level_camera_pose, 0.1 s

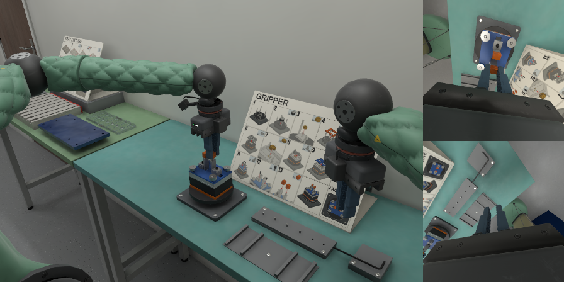R 235 423 516, 0 100 0, 25 0 -97, 14. L -21 470 836, 0 100 0, 68 0 73, 15. Camera 1487, -2 46 89, 100 5 0
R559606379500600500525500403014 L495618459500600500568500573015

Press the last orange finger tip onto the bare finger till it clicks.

L495619459500600500568500573000
